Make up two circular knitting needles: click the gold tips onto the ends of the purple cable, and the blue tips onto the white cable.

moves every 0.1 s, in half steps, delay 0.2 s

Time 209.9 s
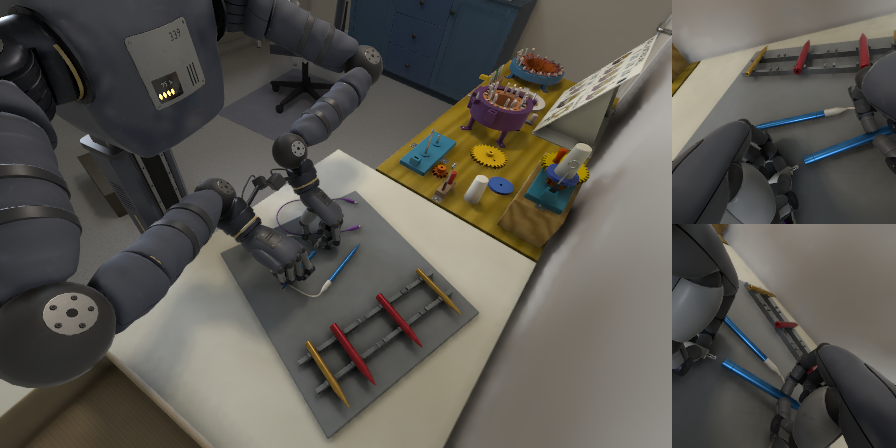C550 R493646335524594478587469463000t518538605i519555607m507545562r490543556l478542551e442582280 L503652360486594469406497533000t519463605i519446607m507455562r490457556l478458551e526590451

R510498506499488505500
R507498505498490504500
R505500501
hold
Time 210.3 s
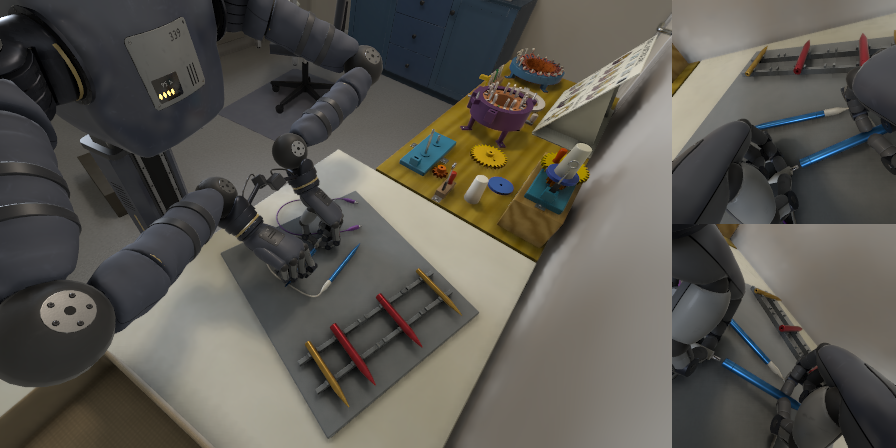C550 R494646336523595478590470468000t518538605i519555607m507545562r490543556l478542551e442581280 L503652360486594469406497533000t519463605i519446607m507455562r490457556l478458551e526590451

hold
R501502497
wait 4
R500500500
R501500502
R504502502
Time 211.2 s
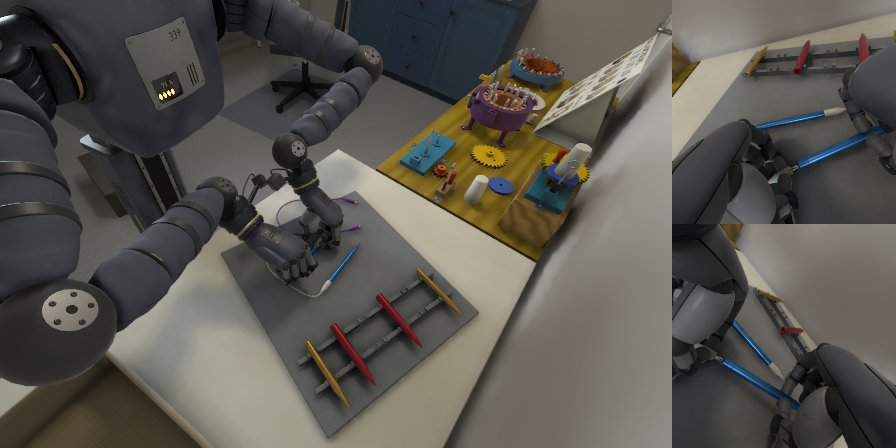C550 R494646336524595478590470468000t518538605i519555607m507545562r490543556l478542551e443581280 L503652360486594469406497533000t519463605i519446607m507455562r490457556l478458551e526590451

R506504503
R505504504
hold
hold
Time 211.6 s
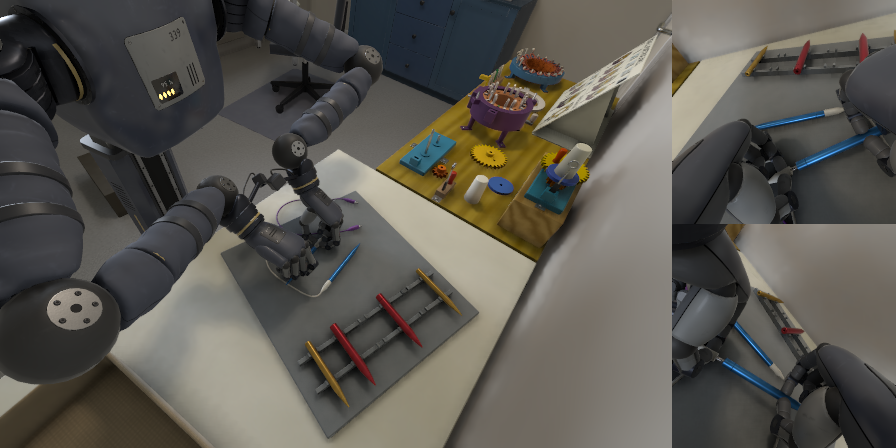C550 R494646337524595478590470468000t518538605i519555607m507545562r490543556l478542551e443581281 L503652360486594469406497533000t519463605i519446607m507455562r490457556l478458551e526590451

hold
R505504509503498501500 L497522499
R509508516504496500500
R509508520506496499500e512504509 L497524499
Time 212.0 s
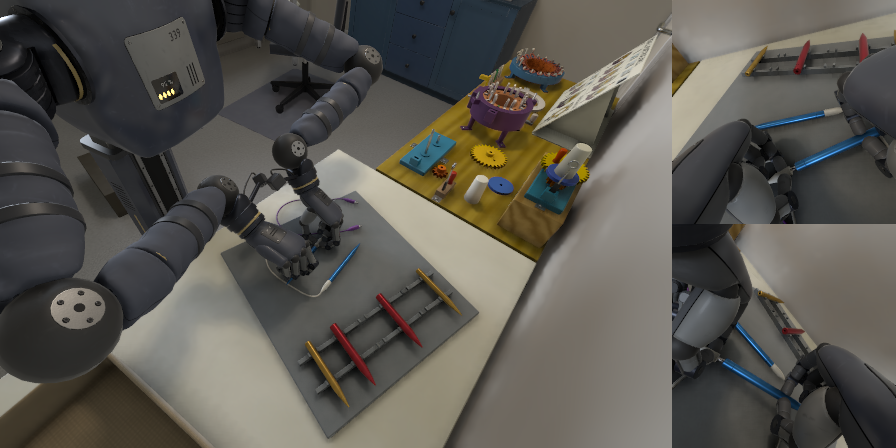C550 R494646337524595478590470468000t518538605i519555607m507545562r490543556l478542551e443582281 L503652360486594469406497533000t519463605i519446607m507455562r490457556l478458551e526590451

R508508523
R508506526503496501500
R508506523 L496526498
Rt505521486i505479484
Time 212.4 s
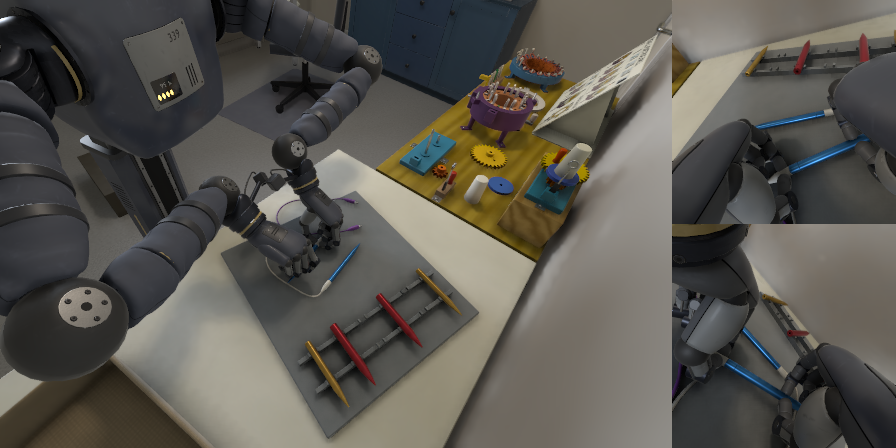C550 R495647340525595480590470468000t516538605i519555607m507545562r490543556l478542551e445582282 L503652360486594469406497533000t518463604i519446606m507455562r490457556l478458551e526590451

hold
hold
R504502507 L496522498
R502500499 L496520498
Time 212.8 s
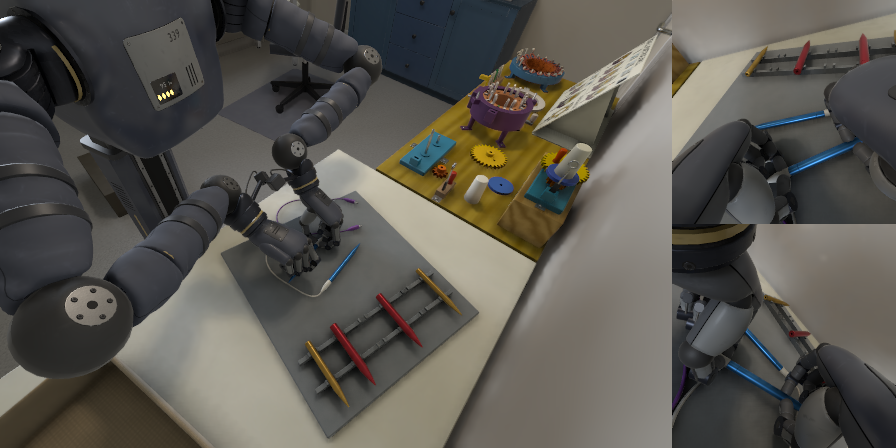C550 R495647340525595481590470468000t515538605i519555607m507545562r490543556l478542551e445583282 L503652360487594468406498533000t518463604i519446606m507455562r490457556l478458551e526590452

R500500493 L496514498
R499500491 L497506499
R499500491 L497502499
R499500491 L497500499
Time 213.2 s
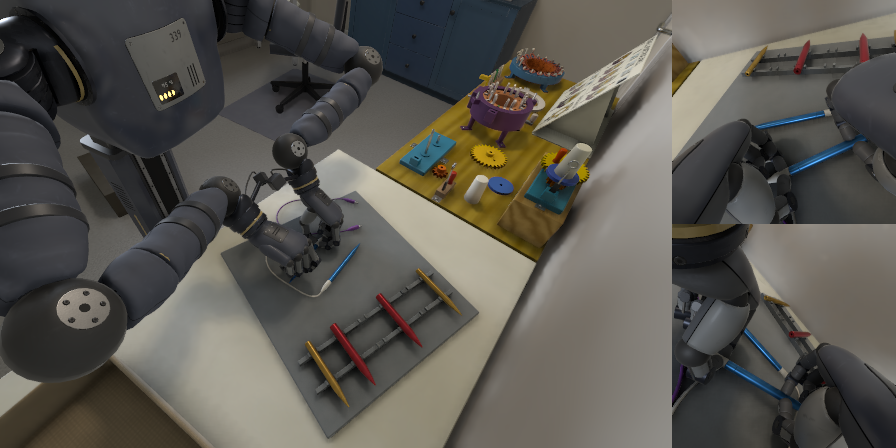C550 R495647340525595482591471469000t517538605i519555607m507545562r490543556l478542551e444582281 L503652360486594469406497533000t518463605i519446607m507455562r490457556l478458551e526590451

R498500492
hold
hold
hold
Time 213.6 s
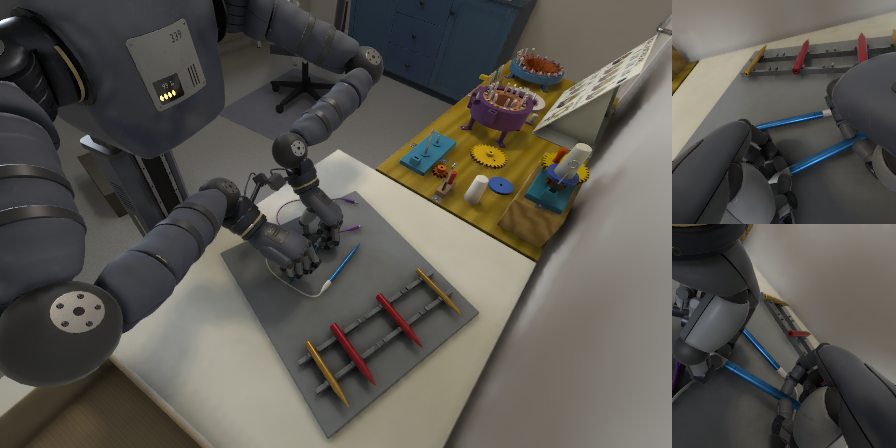C550 R495647339525595482591471470000t517538605i519555607m507545562r490543556l478542551e443582280 L503652359485594469406496533000t518463605i519446607m507455562r490457556l478458551e526590451

R499502498t501511494i502488493
Rt501500500i500499500
R500500500t500498500i499501500
Rt500497500i499503500 Lt503476484
R501498502t500497499i500503499
R500494500t500494500i499507499m500499503r500499502l500499501
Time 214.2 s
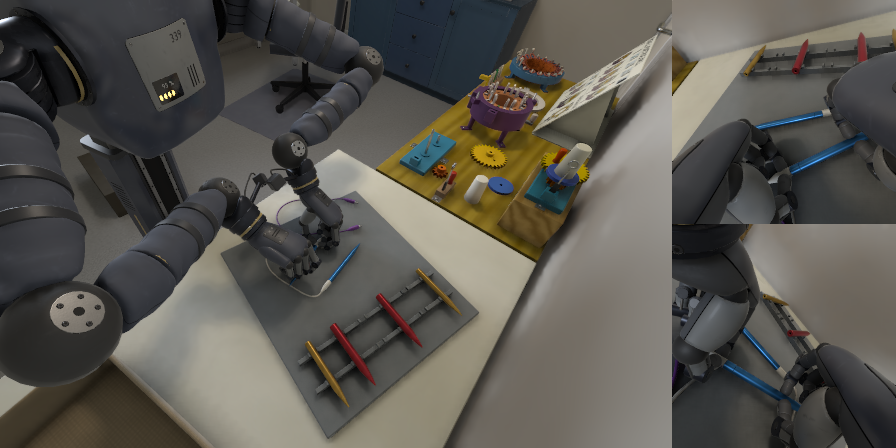C550 R495647339524595481591471470000t517536606i519556608m507545562r490543556l478542551e443582281 L503652359485594470406496533000t518463606i519446607m507455562r490457556l478458551e526590451

R495482496500498500500t501495501i499506500m500499506r500498504l501498505e496484493
R494464490500496500500t501498501r500499503l500499504e489470485 L501504502503500498500
R495440475501490502500m500500506r500499506l501498504e469442467 L501504502510500497500
R498420460501484502500m500500506l501499504e443418452 L500504500515500494500e504490468
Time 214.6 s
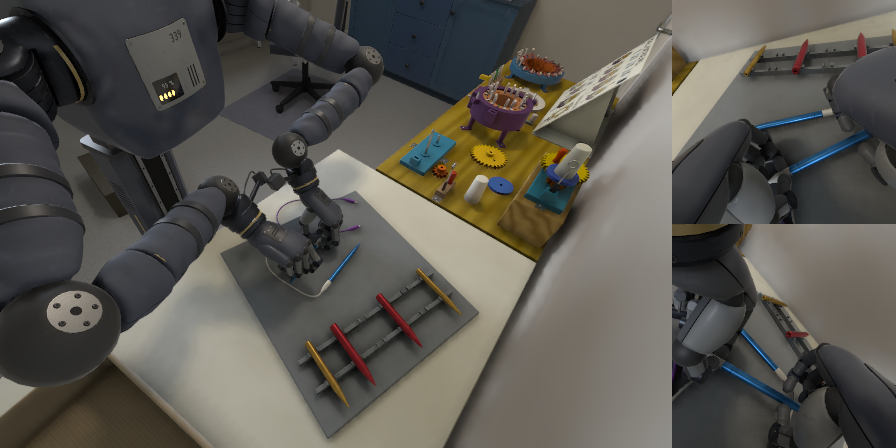C550 R495645338524595482591471470008t517530605i518562607m507544565r490542558l478540552e443580280 L503651359485594470406496533000t518462606i519446608m507455562r490457556l478458551e526590451

R503412445499476503500m500499505r500499505l501499504 L500504500522500490500
R507416436498470504500r500500502 L500504500526500485500
R513430430496466505500r500500502 L501504502523500487500
R516446427494464506500 L501504502517500493500
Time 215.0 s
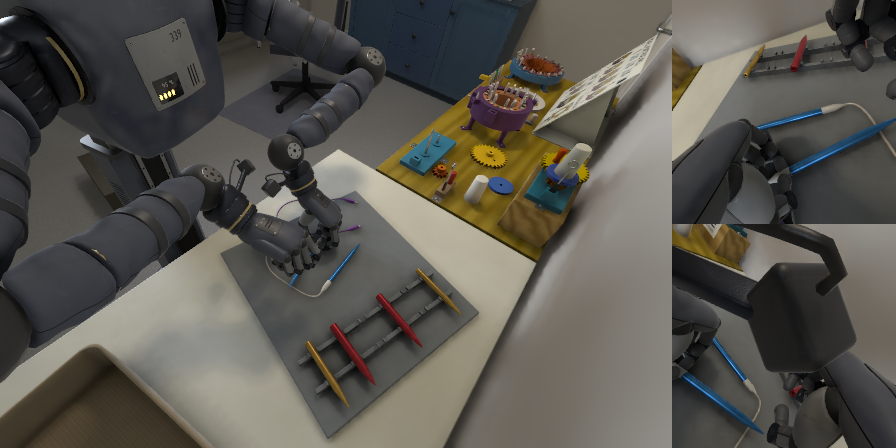C550 R495629331525595484594472481008t518530606i518564608m507544573r490541564l479539558e431565271 L503652359490597479406497533000t518462606i519446608m507455562r490457556l478458551e527588444

R520466426493464504500l500500501e406454489 L502506503510500497500
R521482428493464504500 Lt503477484
R521502428491464505500e451480498 Lt502484490i503515489m500501503r500501502l500501501
R521516428491464508500e475492501 Lt500499499i500499497m500502507r500502506l501502505
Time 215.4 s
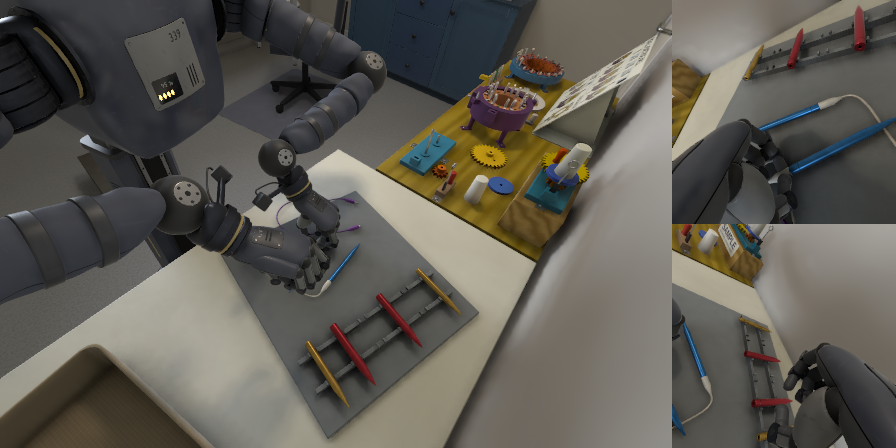C550 R498617315526596487597475507008t518531606i518564608m507543574r490541566l479539559e408551265 L503651360496599491406499533000t518462606i519446608m507455562r490457556l478458551e527587437

R521532433493466508500e496496500 Lt499509499i498487500m499500508l500501505
R521542440495468507500e520488502 Lt499513501i498485500m499500509l501502507
R518544451496472509500e537478504 Lt499514502i498484501m500500502r500500502
R514540460498480508500e540482505 L503500501t499512502i497486502m500500502r500500502
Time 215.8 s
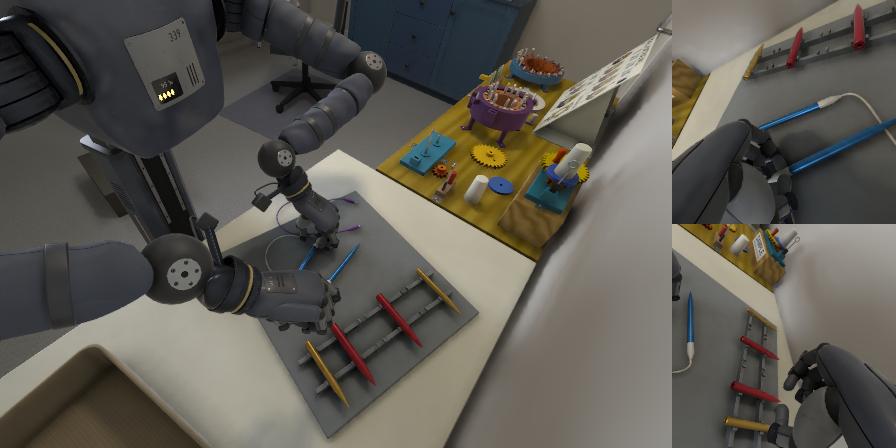C550 R502620299524596488593481533008t518531606i518564608m507543574r490541566l478539560e401548265 L503652360496600491406499533000t518464605i519443606m507457568r490459561l479460555e527588437

R512540465498484508500e526506501 L501500502502500499500t499509502i498490502m500500502r500500502
R510540469500484507500e514540497 L501500502t499504501i499496501r500500503
R509544472502484508500e509558495 L501492502500498500500t500494499i501506499m500501500r500500501l500499499
R508550470502484508500 L503474505499496498500t501485496i502515496m500500497r500500498l500500498
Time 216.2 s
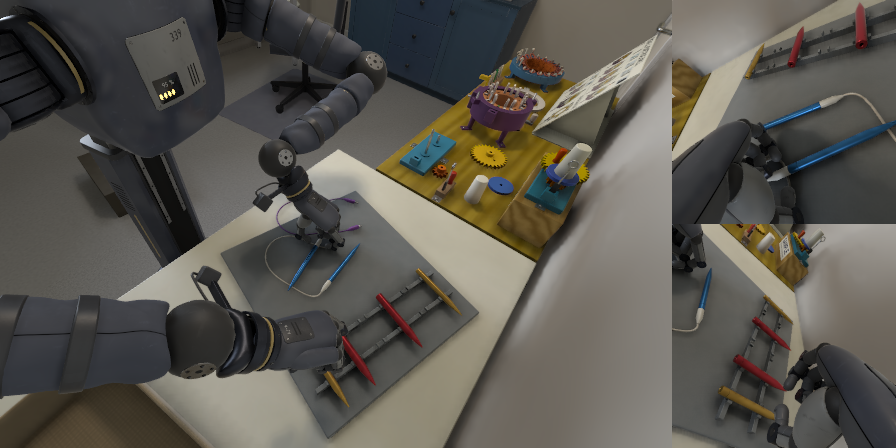C550 R505629290520597489587488548008t518531606i518564608m507543574r490541566l478539560e409546266 L503652360496600492406499533020t517477606i517428606m506456573r490460563l479461559e527587437

R508544477502486508500 L505458513494494494500t502478492i504521491l501500497e508482509
R505524488502492503500 L509452525486488487500t502483494i503515494m500500497r500500497l501500497e508484518
L513456534481480483500t499511504i498490505m500500502r500500502l500500502e504496523
L513464539478478482500t499516505e501504525
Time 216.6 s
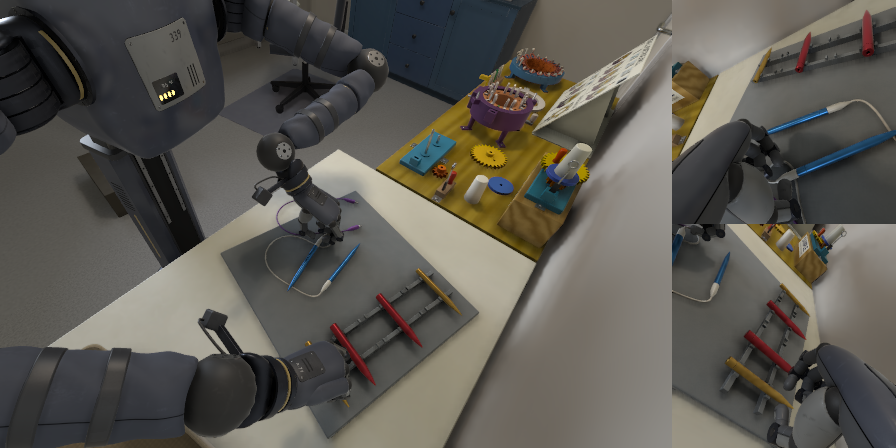C550 R507639284515599493582492557008t518531606i518564608m507543574r490541566l478539560e411557265 L504647361499600490405502530001t518465603i519441603m506456571r490460563l479461557e527585438

L517474541479476484500t499515505e500508528
L521482548483472487500m500500502r500500502e496512530
L524488553488468491500e497514534
L527494559491466496500e494514538
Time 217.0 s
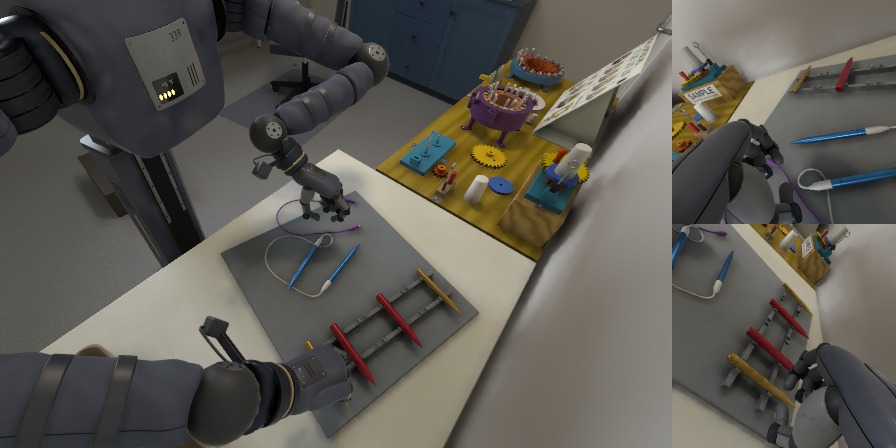C550 R507640283515599494581492558008t518531606i518564608m507543574r490541566l478539560e412559265 L507639369514596476402517513014t517473606i517432607m506457573r490460565l479461559e528585444

L526500561494466501500e494512542
L526506561500466507500e495508544
L525512560505466513500e494506542
L525516555510468517500e493504541
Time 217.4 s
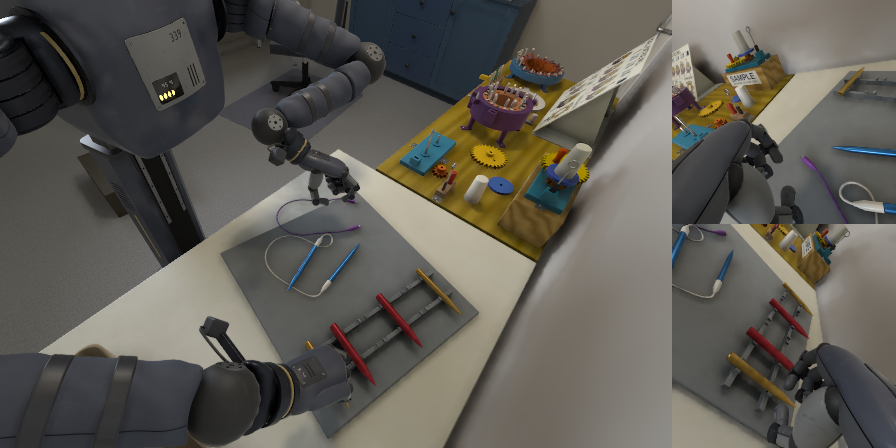C550 R507640283515599494581492558008t518531606i518564608m507543574r490541566l478539560e412559265 L513637381523594474403521488016t517475607i517431608m506457574r490460566l479461559e527588452

L523518549512472521500e494500538
L519518542514476524500
L516518537514480524500
L514518529512484521500
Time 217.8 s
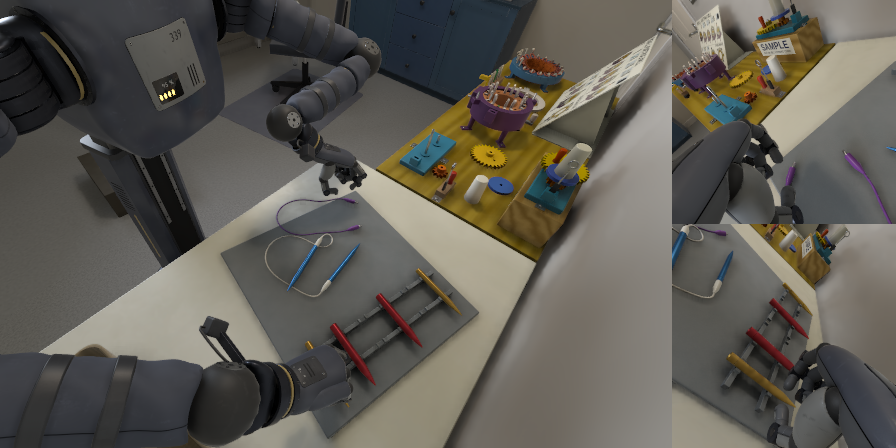C550 R507640283515599494581492558008t518531606i518564608m507543574r490541566l478539560e412559265 L518640393516597484407510466016t517475607i517431608m506457574r490460566l479461559e526589461

L509512520508488514500
hold
L501502502
hold
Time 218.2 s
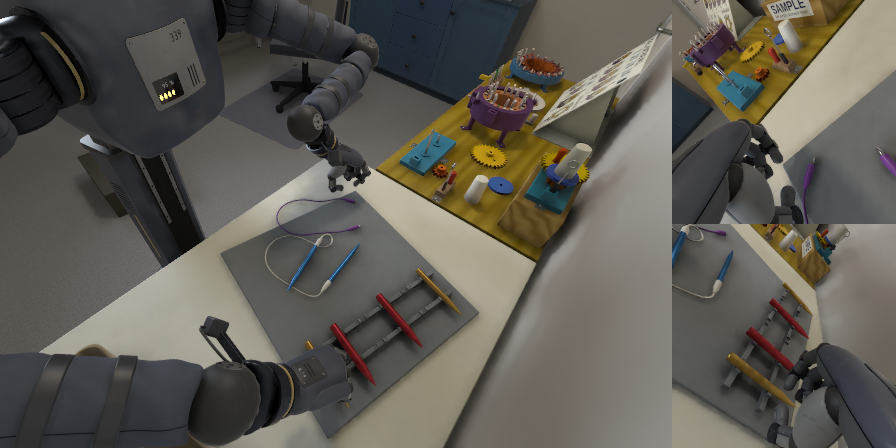C550 R507640283515599494581492558008t518531606i518564608m507543574r490541566l478539560e412559265 L520644400503600493411499455016t517475607i517431608m506457574r490460566l479461559e525589466

hold
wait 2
R499500503
R498500504
hold
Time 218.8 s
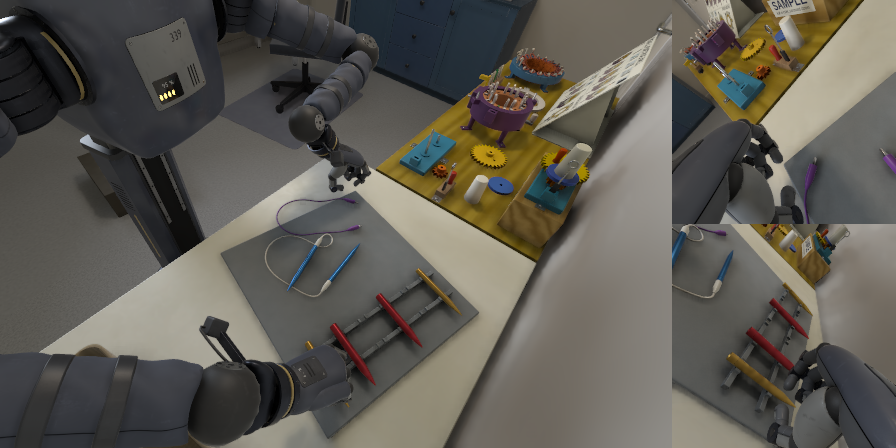C550 R507640284515599494581492558008t518531606i518564608m507543574r490541566l478539560e412559265 L521644401503600494411499454016t517475607i517431608m506457574r490460566l479461559e525589466

hold
R504502507504498507500 L505506488
R507506517508498514500 L510514478502498499500
R511516524512500521500 L512522477
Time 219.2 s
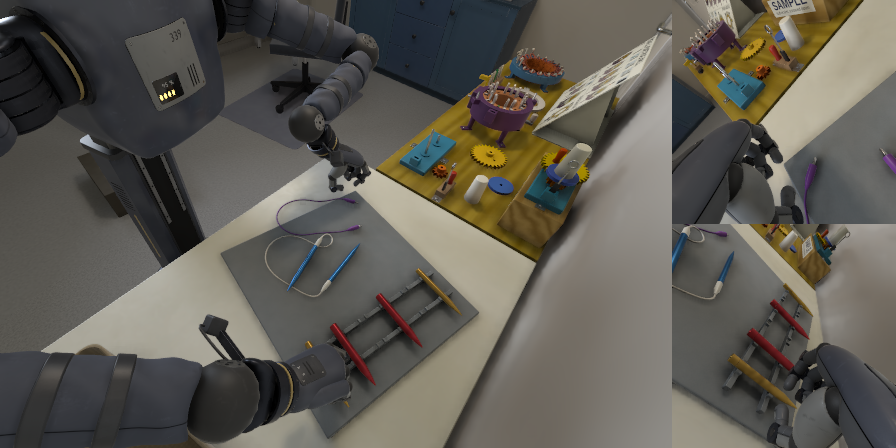C550 R507640284514599494581492558008t518531606i518564608m507543574r490541566l478539560e412558265 L521644400503600494411499454016t517475607i517431608m506457574r490460566l479461559e525589466

R512524525513500523500 L511526482
R510528522513500518500 L506524490
R505528513509500511500 L502520496
R501524506503500505500 L499514498e500500496
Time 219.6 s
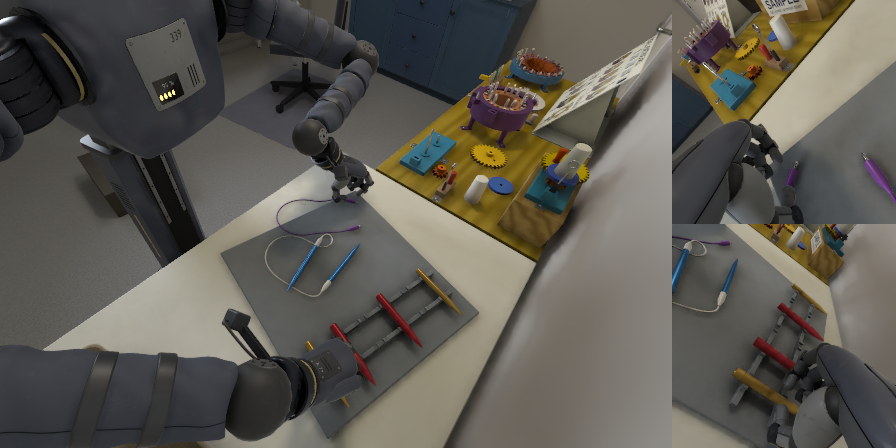C550 R509644289500600503581499558008t518531606i518564608m507543574r490541566l478539560e419560267 L523649396503600495411500454016t517475607i517431608m506457574r490460566l479461559e525591462

R499518503 L499510498
hold
R500502500
hold
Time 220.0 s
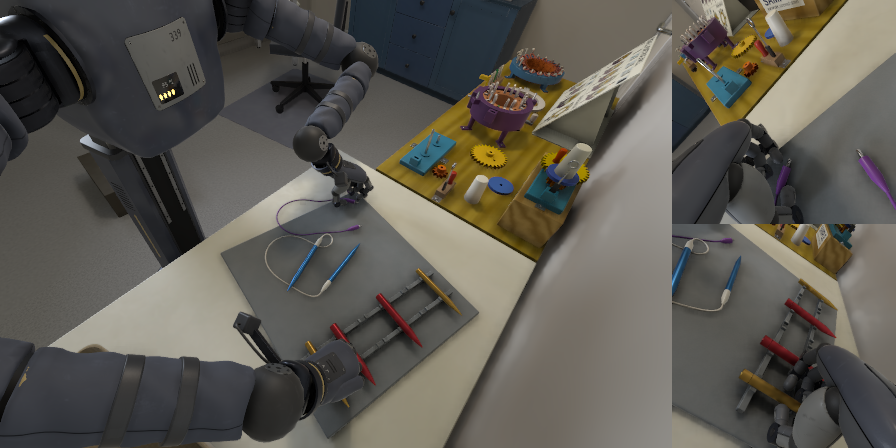C550 R509649291496600505581500558008t518531606i518564608m507543574r490541566l478539560e424563268 L523652395503600495411500454016t517475607i517431608m506457574r490460566l479461559e524592461

Rt500505500i501495500 Lt500495500i500505500
hold
Ri501495500 Li501505500
Ri500495500 Li501505500
Rt500497500i500499500 Lt500499500i500505500
